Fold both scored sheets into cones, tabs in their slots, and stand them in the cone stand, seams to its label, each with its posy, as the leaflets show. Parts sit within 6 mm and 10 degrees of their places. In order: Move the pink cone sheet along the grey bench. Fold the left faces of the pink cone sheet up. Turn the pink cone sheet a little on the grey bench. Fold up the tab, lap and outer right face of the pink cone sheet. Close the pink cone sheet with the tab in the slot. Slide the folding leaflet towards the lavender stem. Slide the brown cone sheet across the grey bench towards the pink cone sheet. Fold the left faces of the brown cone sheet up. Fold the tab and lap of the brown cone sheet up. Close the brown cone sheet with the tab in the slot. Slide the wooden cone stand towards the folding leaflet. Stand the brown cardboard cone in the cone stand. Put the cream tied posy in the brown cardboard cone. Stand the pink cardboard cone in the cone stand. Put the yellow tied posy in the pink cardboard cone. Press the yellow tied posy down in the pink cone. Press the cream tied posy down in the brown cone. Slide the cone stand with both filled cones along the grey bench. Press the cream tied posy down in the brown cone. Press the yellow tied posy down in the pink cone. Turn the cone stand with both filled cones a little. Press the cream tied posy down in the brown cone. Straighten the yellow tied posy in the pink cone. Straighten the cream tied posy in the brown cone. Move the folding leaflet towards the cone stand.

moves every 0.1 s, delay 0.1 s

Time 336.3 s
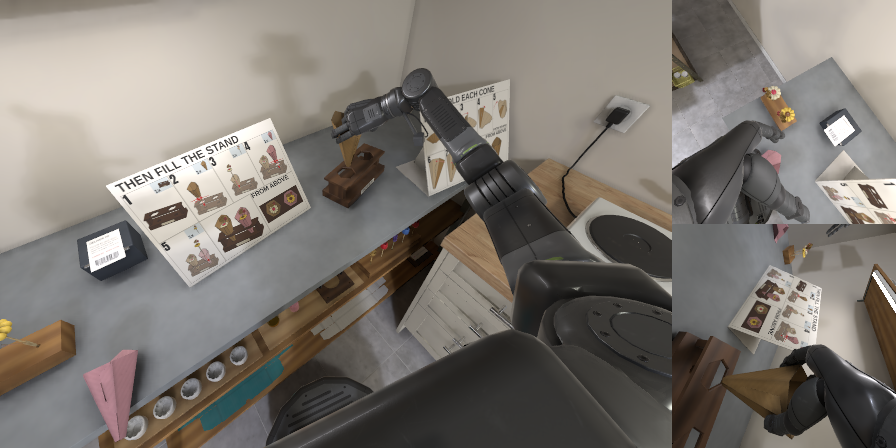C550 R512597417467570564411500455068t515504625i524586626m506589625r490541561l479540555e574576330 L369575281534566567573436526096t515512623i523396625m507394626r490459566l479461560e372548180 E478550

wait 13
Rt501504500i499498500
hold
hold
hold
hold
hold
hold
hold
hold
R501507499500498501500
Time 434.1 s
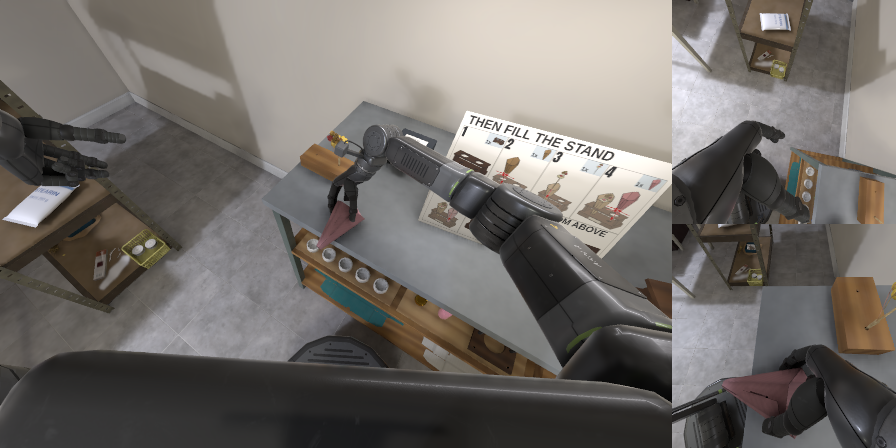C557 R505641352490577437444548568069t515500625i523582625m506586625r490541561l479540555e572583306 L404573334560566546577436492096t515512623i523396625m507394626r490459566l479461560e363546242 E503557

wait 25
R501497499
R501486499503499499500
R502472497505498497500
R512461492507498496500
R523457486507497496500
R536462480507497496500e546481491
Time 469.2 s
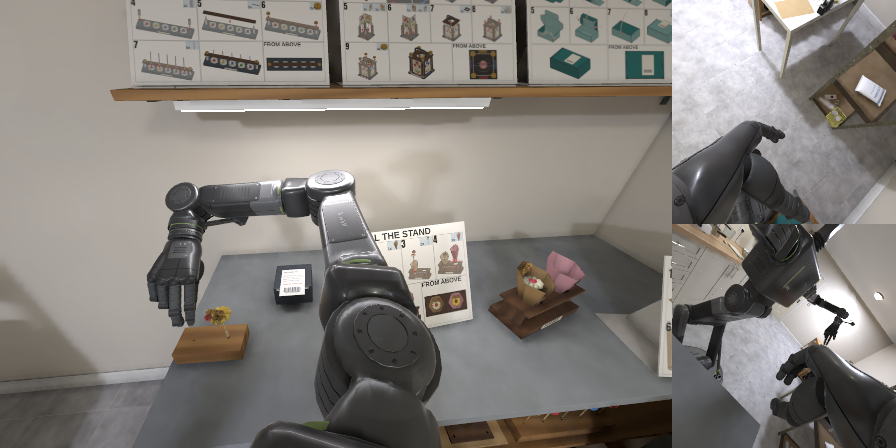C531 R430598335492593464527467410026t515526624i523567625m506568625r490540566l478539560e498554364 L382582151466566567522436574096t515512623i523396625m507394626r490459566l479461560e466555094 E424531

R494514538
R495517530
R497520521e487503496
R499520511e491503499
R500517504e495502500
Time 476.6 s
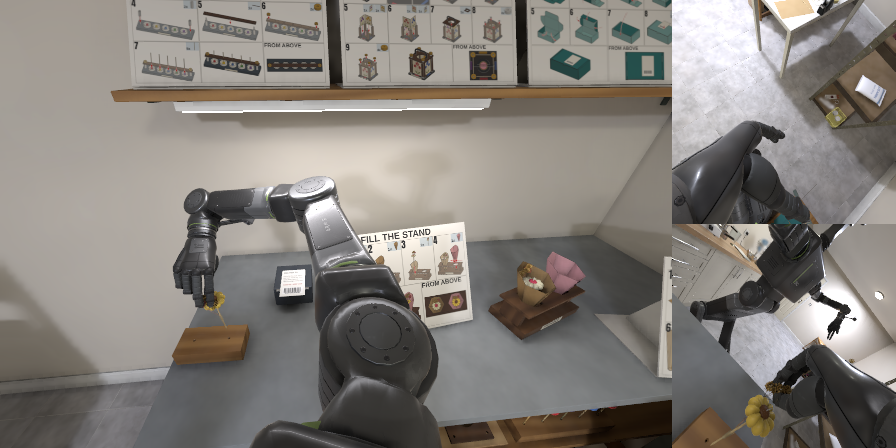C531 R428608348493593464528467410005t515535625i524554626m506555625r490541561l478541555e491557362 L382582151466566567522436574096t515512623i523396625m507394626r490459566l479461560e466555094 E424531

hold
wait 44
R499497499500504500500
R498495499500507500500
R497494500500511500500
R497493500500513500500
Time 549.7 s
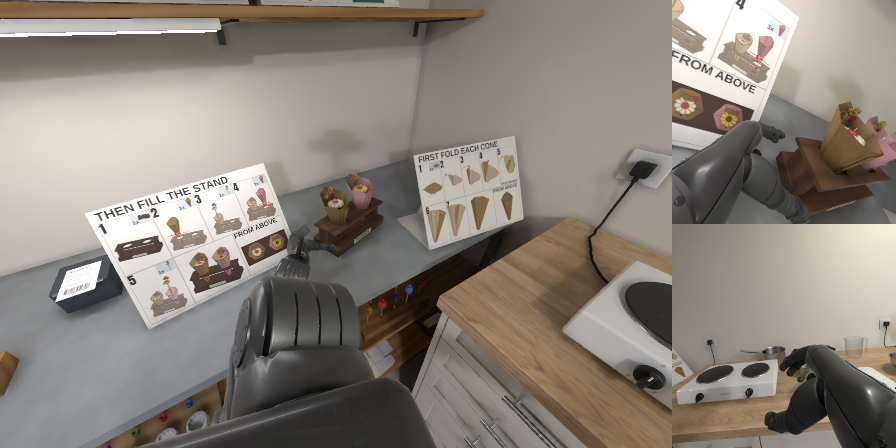C537 R611559169516557580590459511063t515508625i524585625m506585625r490541566l478539560e514554093 L484622397561541568575500434096t515512623i523396625m507394626r490459566l479461560e454629276 E575536

R501489501e498488500 Le503491495
R501485501e498483499 Le504487494
R501483501e498481499 Le505485494
R501481501e498479499 Le505483494
R501482502e498479499 Le505483494
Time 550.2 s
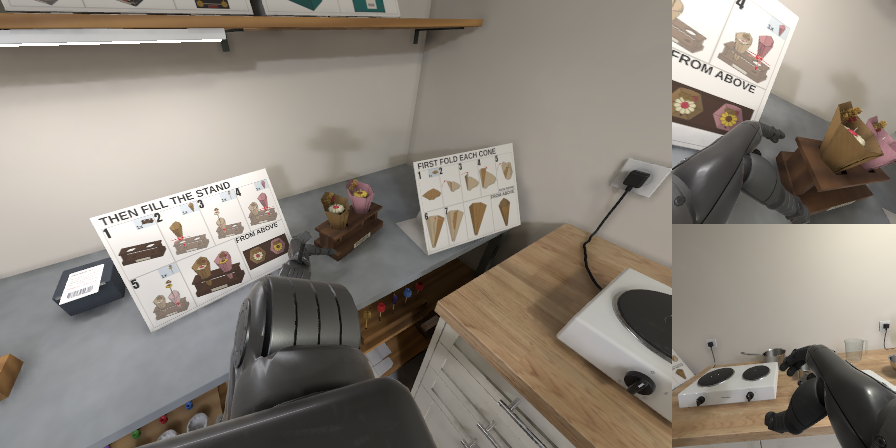C536 R613559169516557580590459511063t515508625i524585625m506585625r490541566l478539560e516552093 L485629398561541568575500434096t515512623i523396625m507394626r490459566l479461560e458629275 E575536

R501484502e498482500 Le504485495
R501487502e499486500 L501500501e503488496
R502491501e499490500 L500499501500499500500e502492497
L500499501
R501499501
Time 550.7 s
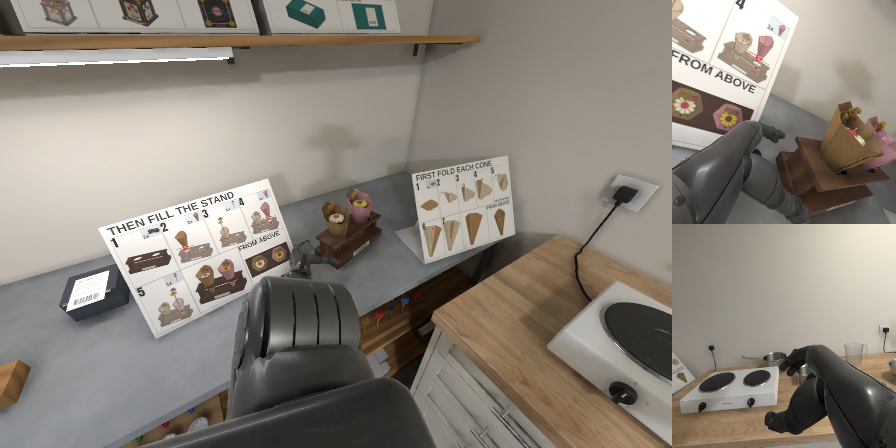C536 R614560169516557580590459511063t515508625i524585625m506585625r490541566l478539560e517552093 L487636398560540569575500434096t515512623i523396625m507394626r490459566l479461560e462631273 E575536

hold
hold
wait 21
L501501501
L504503505
L506505509e498500508
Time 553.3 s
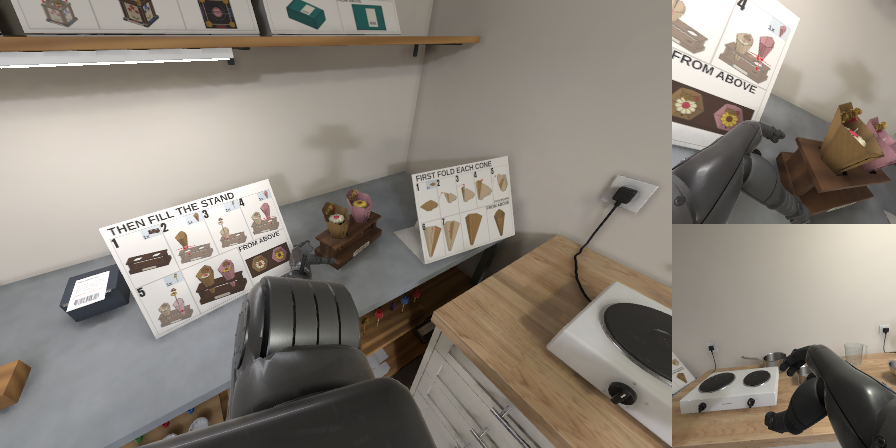C536 R614559169516557580590459511063t515508625i524585625m506585625r490541566l478539560e517552093 L487636398560540569575500434096t515512623i523396625m507394626r490459566l479461560e462632274 E575536

L509505512e495499512
L510505512e494499512
L510506511e497500511
L509505510
L508503508
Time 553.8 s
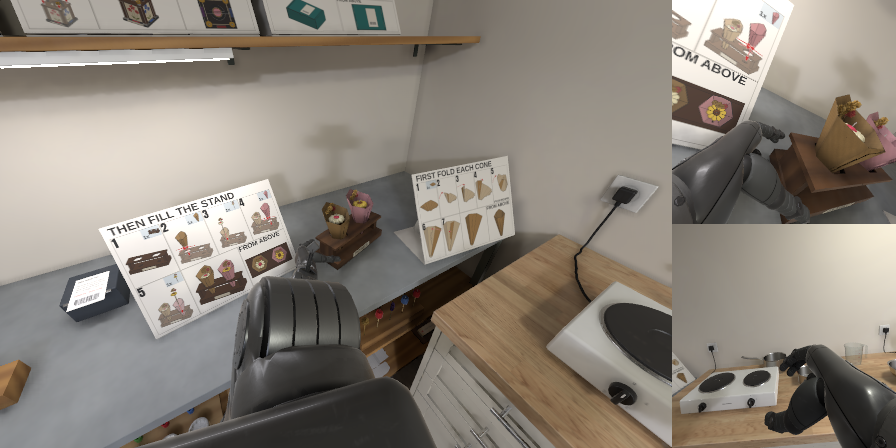C536 R614559169516557580590459511063t515508625i524585625m506585625r490541566l478539560e517552093 L491639403560541569575500434096t515512623i523396625m507394626r490459566l479461560e461632280 E575536

L508501507
L506501506
L504501504
hold
L501500501
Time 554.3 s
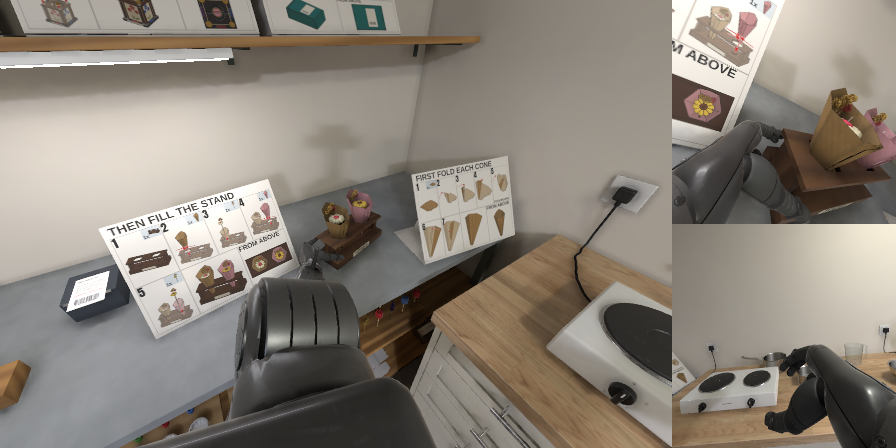C536 R614560169516557580590459511063t515508625i524585625m506585625r490541566l478539560e517552093 L493640406560540569575500434096t515512623i523396625m507394626r490459566l479461560e463633282 E575536

hold
hold
L501500501
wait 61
L500500500
L499500499t500493502i500503501m499503500
Lt500491502i500505501m499505500
Lt500492501
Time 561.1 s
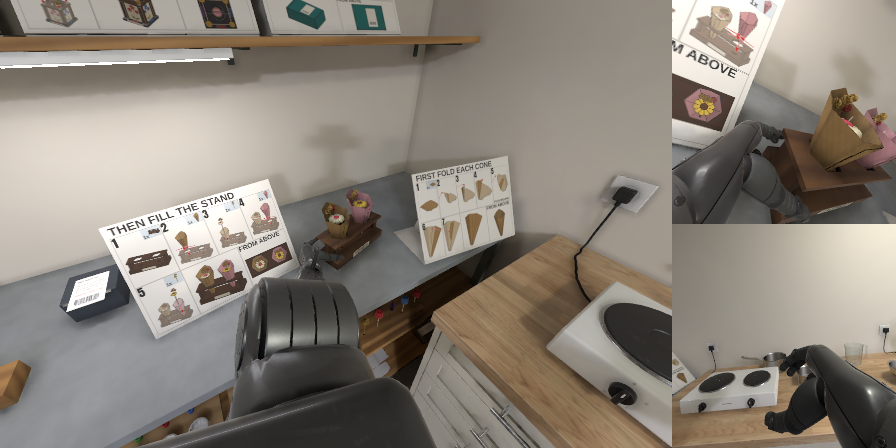C536 R614560169516557580590459511063t515508625i524585625m506585625r490541566l478539560e517552093 L493640406560540569575500434094t515507625i523399626m506396626r490459566l479461560e463633281 E575536

Lm500504500
Lt499497500m500504500
Lt499496500i501496498m500504500
Lt500496500i501491498m500504500
Lt500497500m500504500
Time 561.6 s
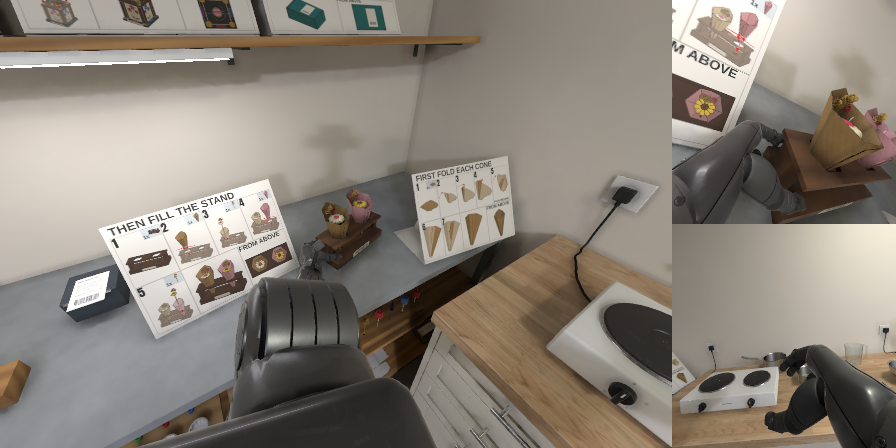C536 R614560169516557580590459511063t515508625i524585625m506585625r490541566l478539560e517552093 L493640406560540569575500434081t515499625i523403627m506403626r490459566l479461560e463633281 E575536

Lt500497500m500504500
Lt500497500m500504500
Lt500497500m500505500
Lt500497500m500505500
Lt500497500m500505500
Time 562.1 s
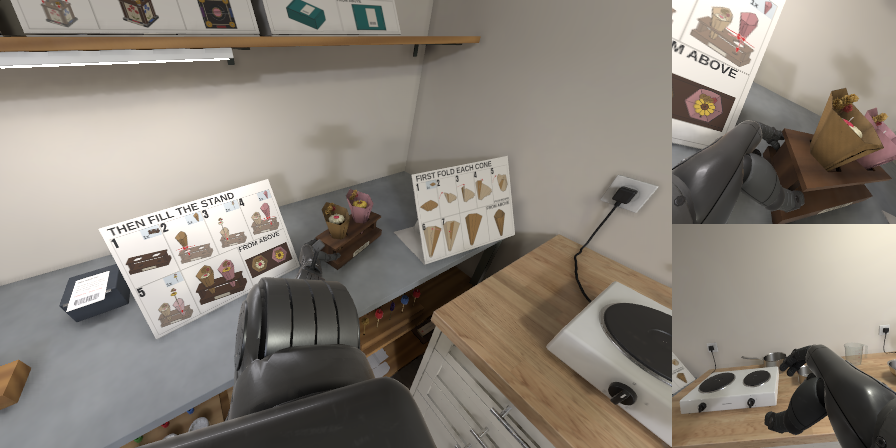C536 R614560169516557580590459511063t515508625i524585625m506585625r490541566l478539560e517552093 L493640406560540569575500434076t515495625i524398626m506410626r490459566l479461560e463633281 E575536

Lt500497500m500505500
Lt500497500m501505500
Lt500497500m501505500
Lt500497500m500505500
L501500501t500502500m500505500
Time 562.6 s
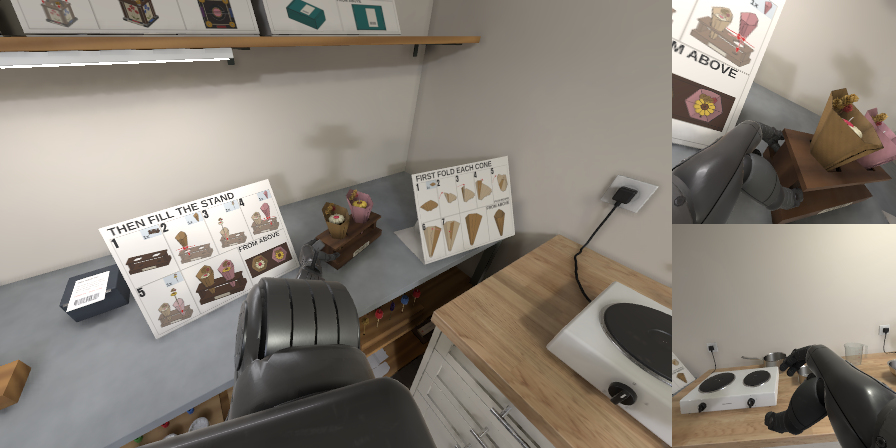C536 R614560169516557580590459511063t515508625i524585625m506585625r490541566l478539560e517552093 L493640406560540569575500434069t515492625i524398626m507418626r490459566l479461560e463633281 E575536

Lm500505500
Lt500499500i500499500m500501500
Lt500493500i500502501m500503499r500500498l500500498
Lt501489499i499504501m500504498r500500497l501500497
Lm500505499r500500497
Li500502500m500506499r500500497l501499497
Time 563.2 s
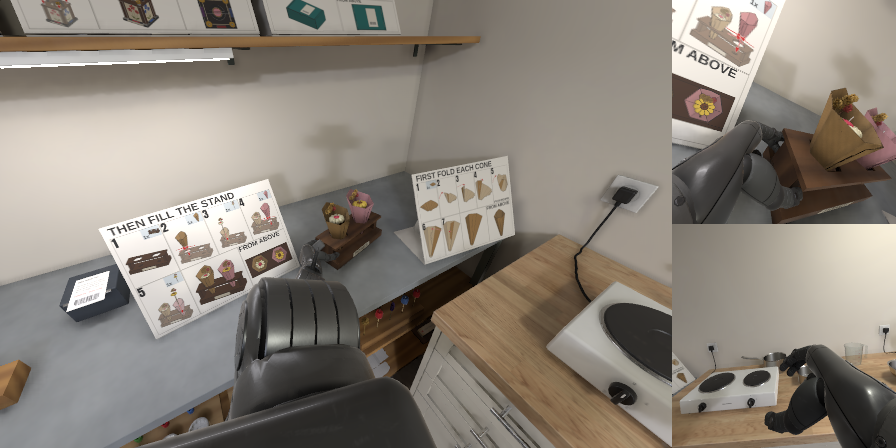C536 R614560169516557580590459511063t515508625i524585625m506585625r490541566l478539560e517552093 L493640406560541569575500434064t515490624i523403627m507419625r490459564l479461557e463633282 E575536

Lm500507499r500500497
Lr500500497l500500498
Li500497499r500500497l500500498
Lt500491500l500500498
Lr500499497l500499498
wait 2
L500499500r499499498l500499499
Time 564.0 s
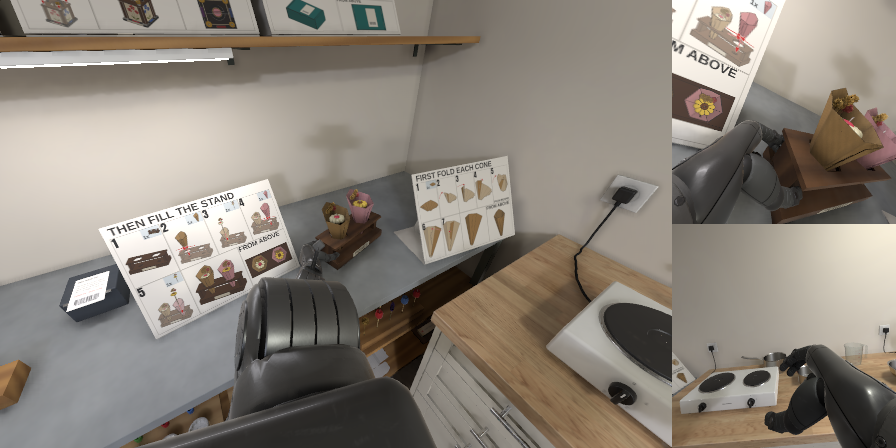C536 R614560169516557580590459511063t515508625i524585625m506585625r490541566l478539560e517552093 L493640406560540569575500434062t515490624i523408628m507419625r490458557l479459552e463633281 E575536

hold
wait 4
Lt501486499i500499500m499510498r500499500
Lt502481498i500501500m499512498
L501500501
L503500502t502481498i500502500m500513497
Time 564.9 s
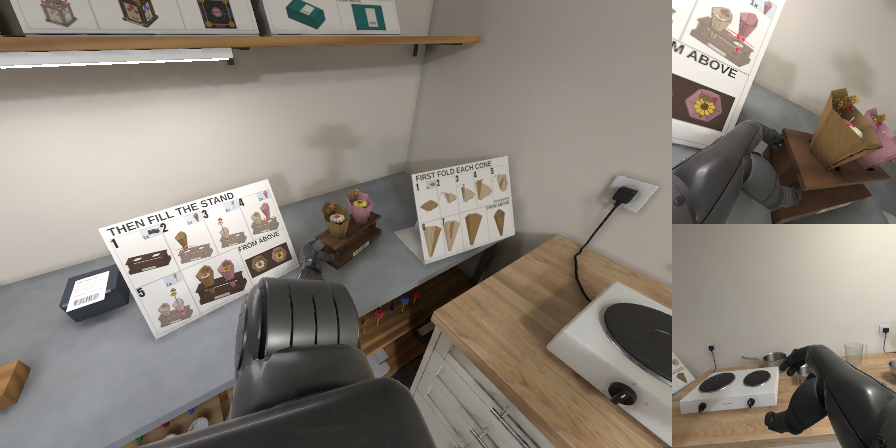C536 R614560169516557580590459511063t515508625i524585625m506585625r490541566l478539560e517552093 L493640405560540569575500434060t515489624i523409628m506419626r490457556l478459551e463633281 E575536

L506500503500499500500m500514497
L508500504500498500500
L511500506500497500500m500515497
L513500507500497500500
L515500509500496500500
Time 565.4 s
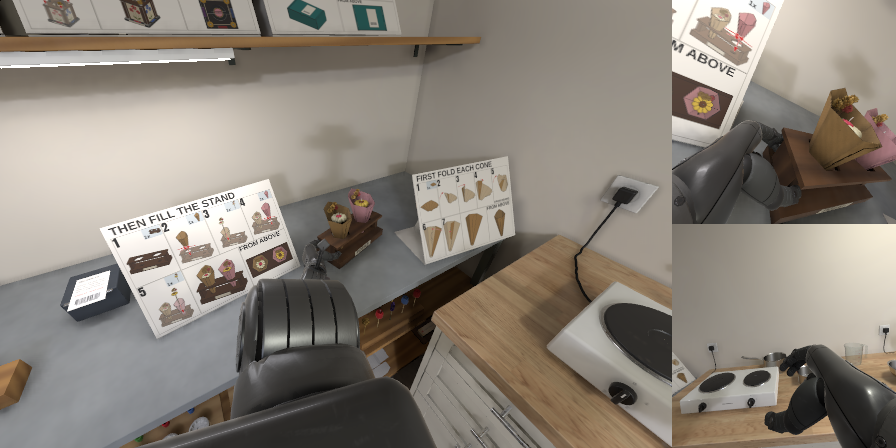C536 R615560169516557580590459511063t515508625i524585625m506585625r490541566l478539560e517552094 L496640407558541571577500437059t514488624i523410628m506418626r490457556l478459551e470635283 E575536

L517500510500496500500e523505508
L518500511500496500500
L519500512500496500500
L520500514500495500500
L521500515500494500500
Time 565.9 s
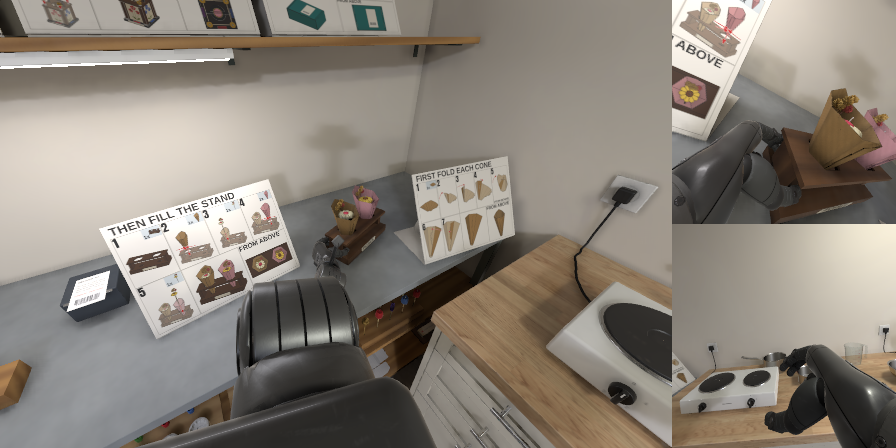C536 R614560169516557580590459511063t515508625i524585625m506585625r490541566l478539560e517552094 L503640411552541575582501443059t514488624i523410628m506418626r490457556l478459551e483637286 E575536

L522500517500494500500
L523500519500495500500
L522500521500495499500
L521500522500495499500e532496519
L519499521500495500500e527495519
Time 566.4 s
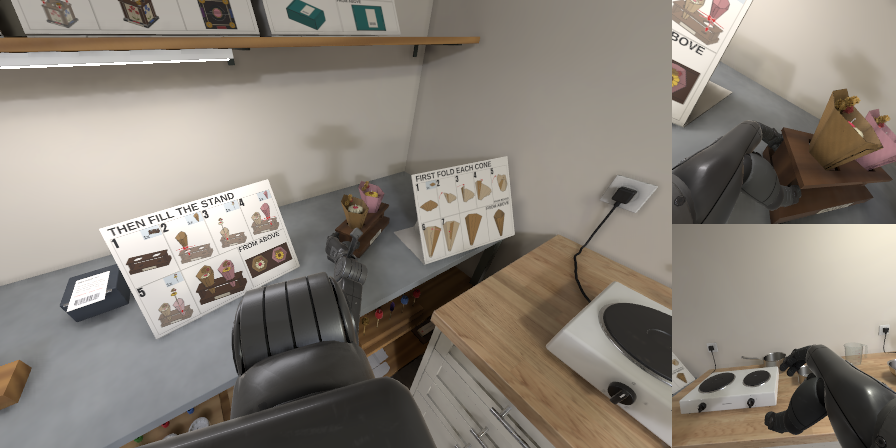C536 R614560169516557580590459511063t515508625i524585625m506585625r490541566l478539560e517552094 L512640420546540579587500450059t514488624i523410628m506418626r490457556l478459551e500636293 E575536

L517499520500496500500e524494518
L515500519500496500500
L513500518500497500500
L512499516499498500500
L511499516500498500500
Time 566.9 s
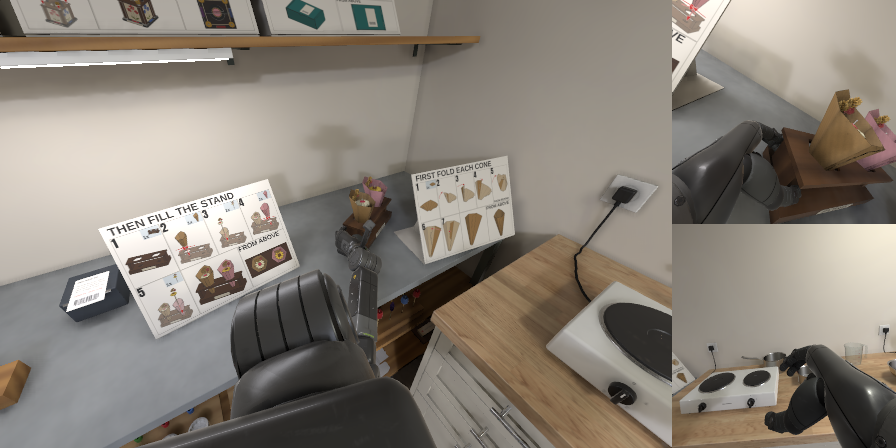C536 R614560169516557580590459511063t515508625i524585625m506585625r490541566l478539560e516552093 L518640427541541582589500455059t514488624i523410628m506418626r490457556l478459551e510633301 E575536

L509500515500498500500
L508500513
L506500510500499500500
L505499508500499500500
L504500507
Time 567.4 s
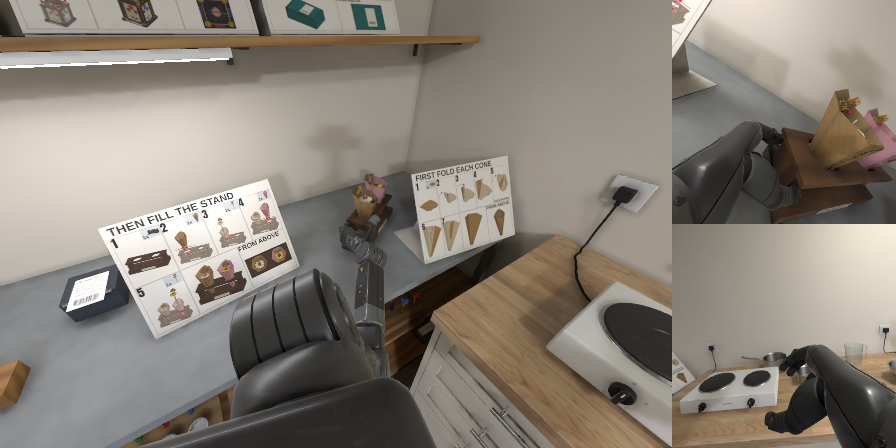C536 R614559169516557580590459511063t515508625i524585625m506585625r490541566l478539560e516552093 L521640432539541583590501457059t514488624i523410628m506418626r490457556l478459551e514631305 E575536

L504500506
hold
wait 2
L502500502
L502500503
L503500504500499500500
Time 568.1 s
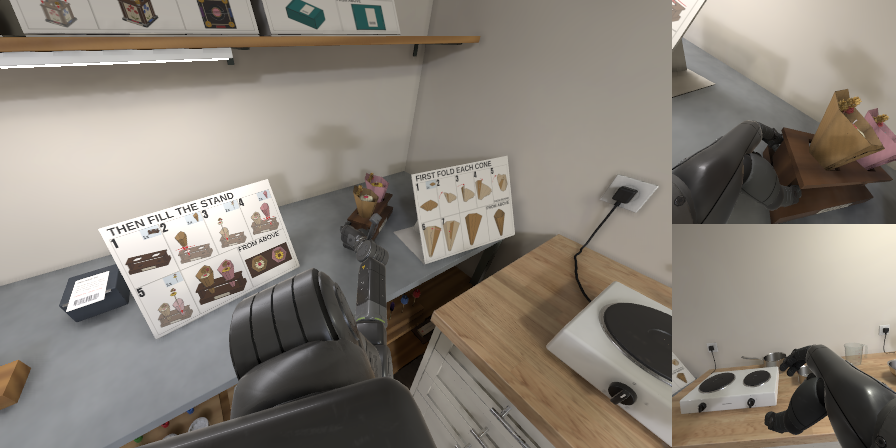C536 R614559169516557580590459511063t515508625i524585625m506585625r490541566l478539560e516552093 L522640434539541583590501457059t514488624i523410628m506418626r490457556l478459551e515630307 E575536

L504500505
L505500506
L505500507
L505500508
L505500508
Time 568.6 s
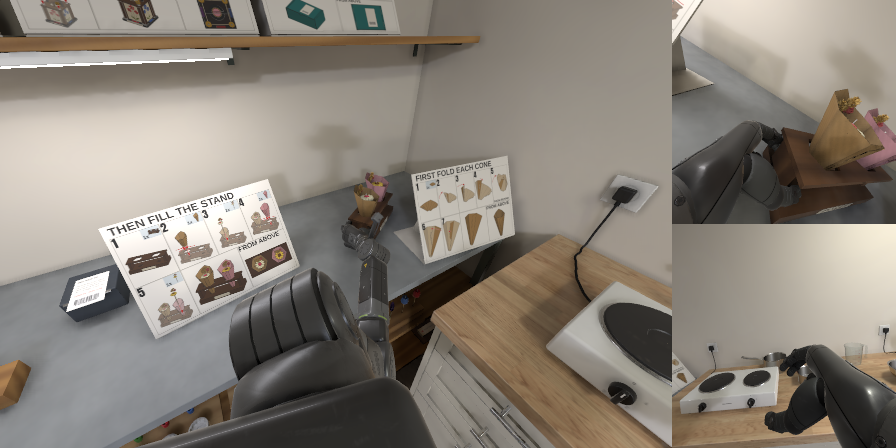C536 R614559169516557580590459511063t515508625i524585625m506585625r490541566l478539560e516552093 L523640435538541583591501458059t514488624i523410628m506418626r490457556l478459551e517629309 E575536

L505500508
L505500508
L505500508500499500500
L505500508t503482498l500500499
L505500508
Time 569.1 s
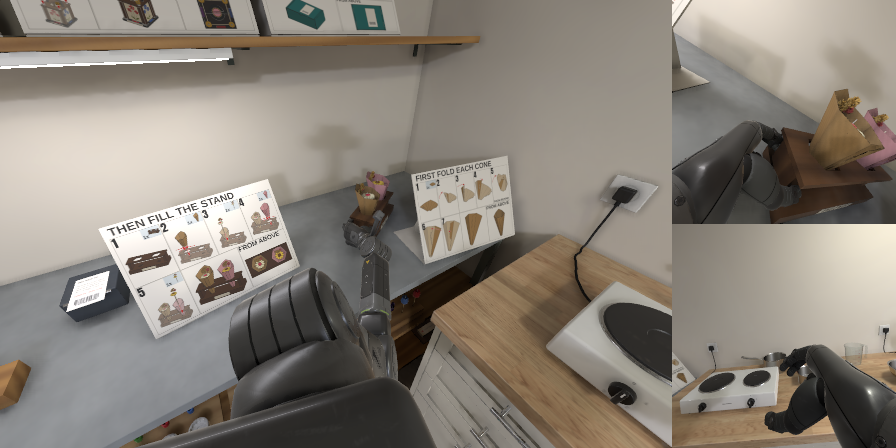C536 R614559169516557580590459511063t515508625i524585625m506585625r490541566l478539560e516552093 L525640438537541583591501459059t514488624i523410628m506418626r490457556l478459551e518628311 E575536

L505500508
L505500508
L504499508
L504499508
L504500508
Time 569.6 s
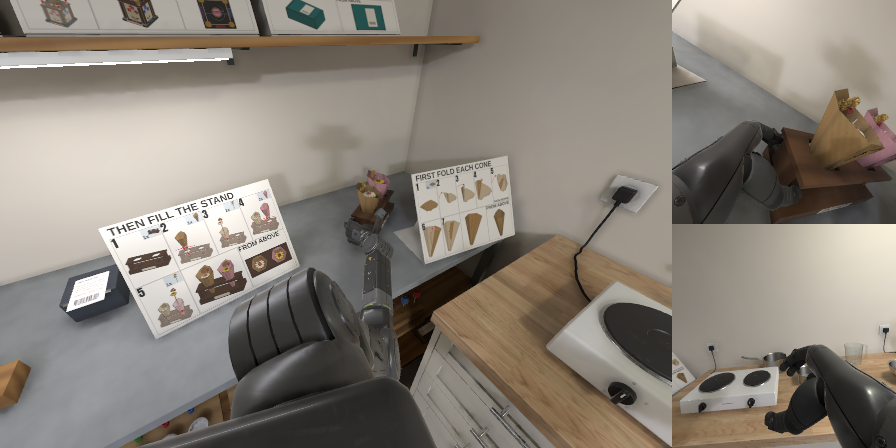C536 R614559169516557580590459511063t515508625i524585625m506585625r490541566l478539560e516552093 L526640441537541583591501459059t515488624i523410628m506418626r490457556l478459551e519626314 E575536

L504500507
L504499507
L504499507
L504499508
L504500508
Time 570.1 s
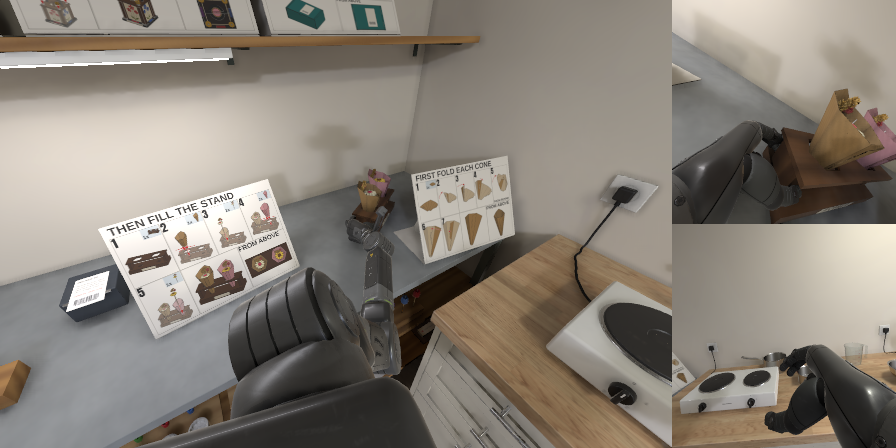C536 R614559169516557580590459511063t515508625i524585625m506585625r490541566l478539560e516552093 L527640443537541583591501459059t515488624i523410628m506418626r490457556l478459551e520625317 E575536

L504500508500500499500
L504499508
L504499508
L504500508
L504500508
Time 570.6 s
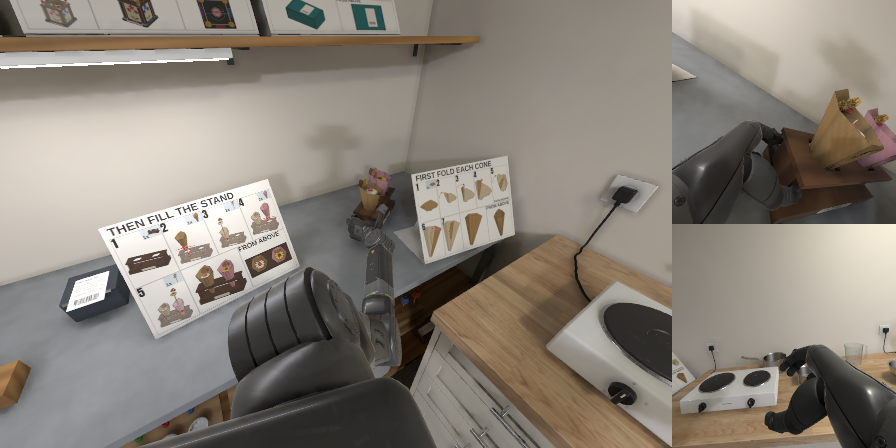C536 R614559169516557580590459511063t515508625i524585625m506585625r490541566l478539560e516552093 L528640446537541583591500459059t515488624i523410628m506418626r490457556l478459551e520623320 E575536

L503499508
L503499508
L503499508
L504500508
L504500508
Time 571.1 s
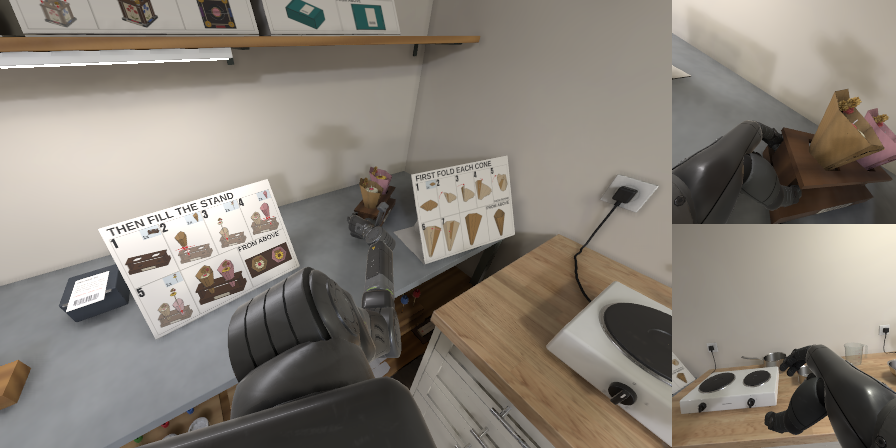C536 R614559169516557580590459511063t515508625i524585625m506585625r490541566l478539560e516552093 L529640449537541583591500459059t515488624i523410628m506418626r490457556l478459551e520621322 E575536

L503499508
L503499508
L503500508
L502500507500501500500
L502499507
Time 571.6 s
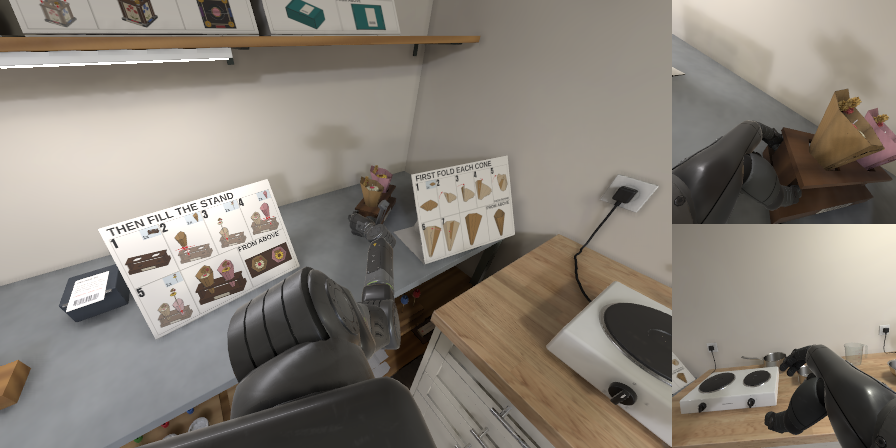C536 R614559169516557580590459511063t515508625i524585625m506585625r490541566l478539560e516552093 L530640452538541583591500459059t515488624i523410628m507418626r490457556l478459551e520619326 E575536

L502499506
hold
L502500503
hold
hold
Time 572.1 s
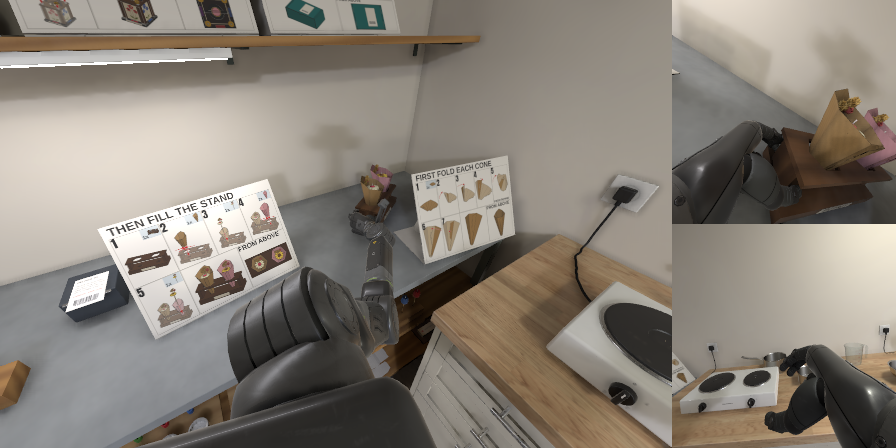C536 R614559169516558580590459511063t515508625i524585625m506585625r490541566l478539560e516552093 L531640454538541583591501458059t515488624i523410628m507418626r490457556l478459551e520618327 E575536

Lt503487499m499512498
Lt501496500m500504499
Lt500501500m500499500
Lt500501500i500498500
Lt500502500i500497500m500498500
Lt500502500i500497500m500498500
Lt500507500i500496499m500493500r500501501l500501501
L500499500t500515500i500492498m500485500r500502504
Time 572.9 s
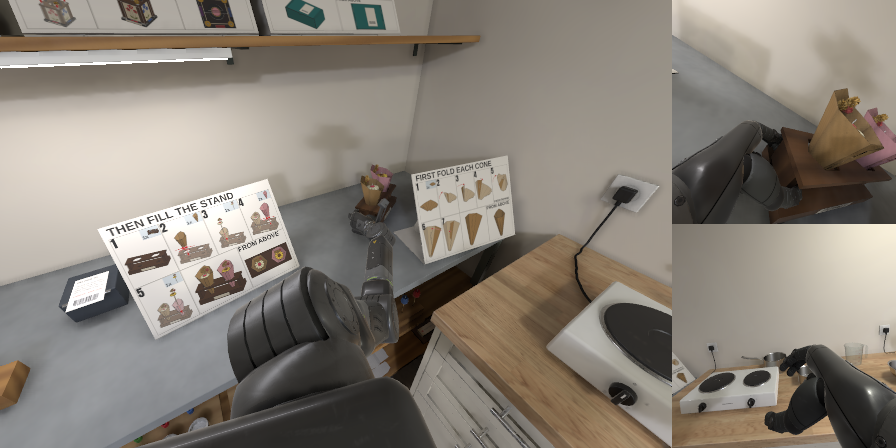C536 R614559169516558580590459511063t515508625i524585625m506585625r490541566l478539560e516552093 L531640454538541583591500458065t515491624i523407628m506415626r490457556l478459551e520618327 E575536

Lt500519499i501490497m500481499r500501504l500501504
Lt501514498i501491497m500485499r500503504l501501504
Li501494498r500501506l501501506
Li500494498
Lt500501500l501500504
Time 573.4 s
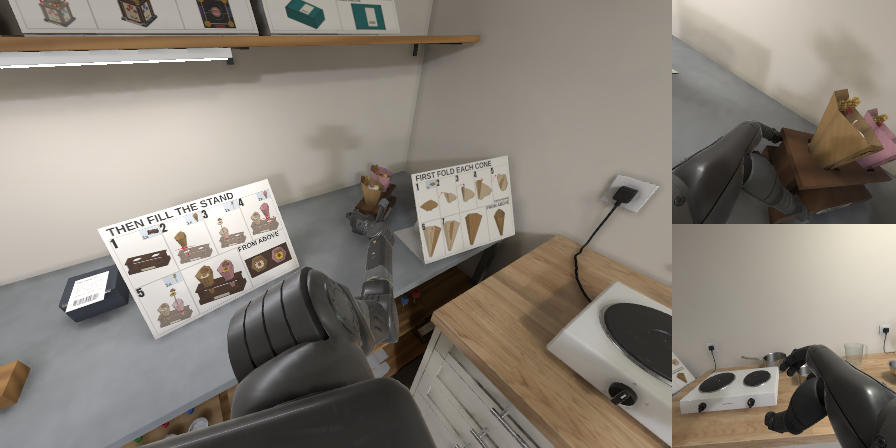C536 R614559169516558580590459511063t515508625i524585625m506585625r490541566l478539560e516552093 L531640454538541583591500458096t515511623i523399626m506394625r490460564l478461557e520618327 E575536

hold
Lr500500501
hold
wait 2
L500499498
L499498496
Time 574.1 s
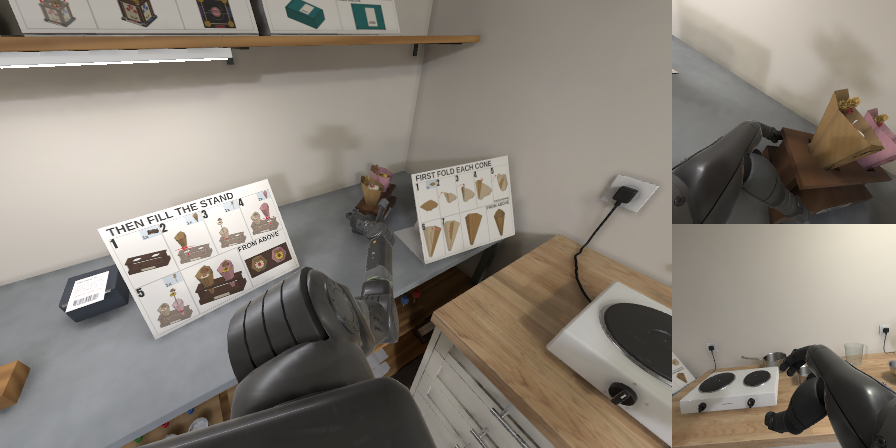C536 R614559169516558580590459511063t515508625i524585625m506585625r490541566l478539560e516552093 L531640454538541583591500458096t515512623i523398625m506393625r490460566l479461560e520618327 E575536

L497498493
L495496490
L493495486
L492493484
L492490484
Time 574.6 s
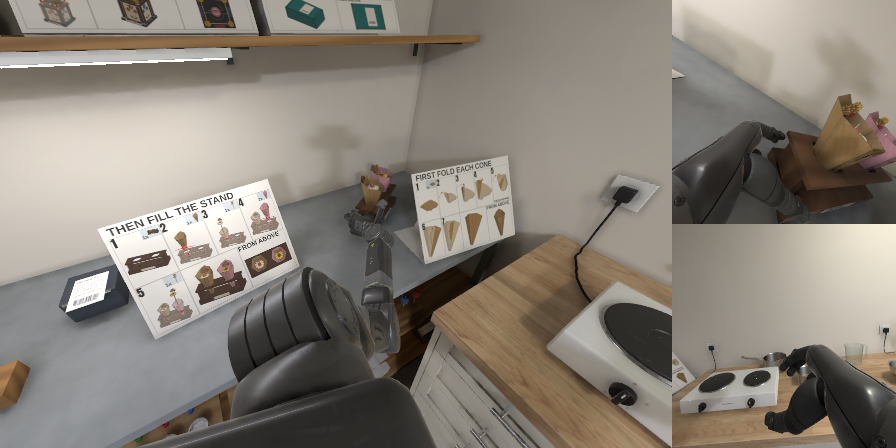C536 R614559169516558580590459511063t515508625i524585625m506585625r490541566l478539560e516552093 L528638449538541583591500458096t515512623i523398625m506393625r490460566l479461560e520622320 E575536

L493485486500501501500t500498501i501501500m500503500
L494482489501505506500t500495501i501503500m500505500e485511490
L495480491502510512500m500506500
L495479493502512515500t500496501i500496499m500502500
L496477495502513515500t500491503i500498500m500504501r500500498l500500499
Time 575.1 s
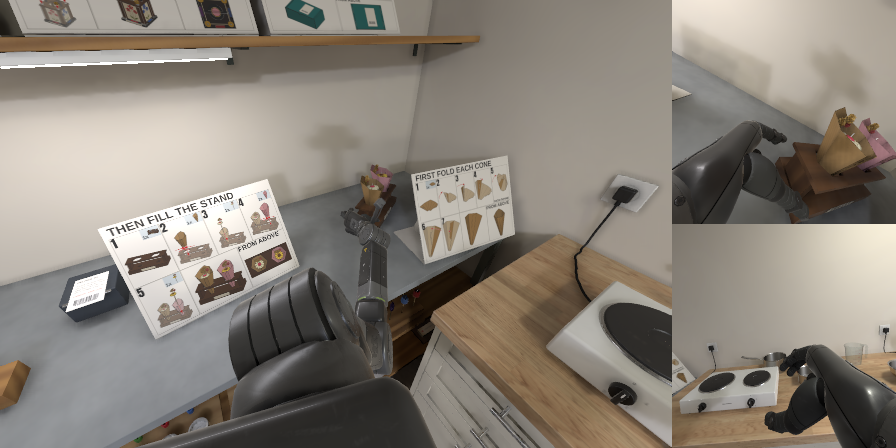C536 R614559169516558580590459511063t515508625i524585625m506585625r490541566l478539560e516552093 L525630442541544580586510450092t515508624i524404627m506399625r490460566l479461560e511628316 E575536

L497477496502513515500t500498500i500497498m500502500r500499500l500501500
L498477496502514515500t500496501i500499499m500504500r500500499l500500499
L498477496502514515500t500503499m500499500r500500501l500500501
L498477496502514515500t500499500i500501500m500501500l501500500
L499477496502513515500t500492501i500506501m500505500r500500498l500500498
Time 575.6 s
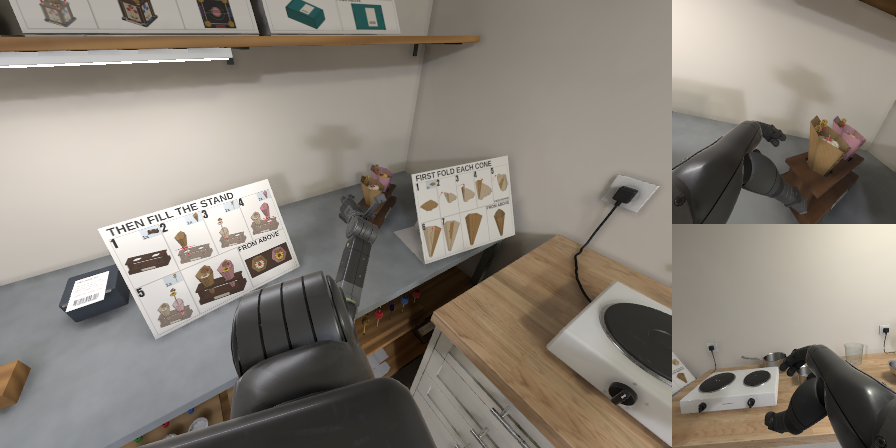C536 R614559169516558580590459512063t515508625i524585625m506585625r490541566l478539560e516552093 L523619440546553572567533433088t516503626i524400625m506401625r490460566l479461560e491629320 E575536

L500477497502513515500t500502499i500501500m500500499r500500501l501500500e454487516
L502477498502513516500i500498500m500497500r500500501l500500501
L503476500502514516500i500497499m500496500
L505477500502513515500
L506476501502513515500t500501500
